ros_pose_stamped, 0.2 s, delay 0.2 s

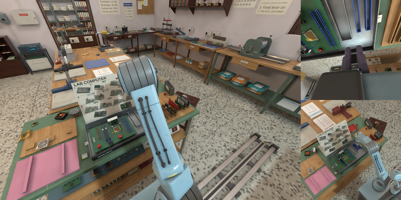R 546 -103 132, 0 0 -100, -1 -100 0, 13. Base. Camera 14 140 666, 67 -41 -62, -52 -85 0
pose: {position: {x: 0.5459, y: -0.1025, z: 0.1317}, orientation: {x: -1.000, y: 0.006, z: -0.002, w: 0.001}}
gripper: {position: 0.0130}
base: {forward: 0.0000, left: 0.0000, turn_left: 0.000}

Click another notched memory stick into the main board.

pose: {position: {x: 0.5356, y: -0.2243, z: 0.1316}, orientation: {x: -1.000, y: 0.006, z: -0.001, w: -0.001}}
base: {forward: 0.0000, left: 0.0001, turn_left: 0.000}
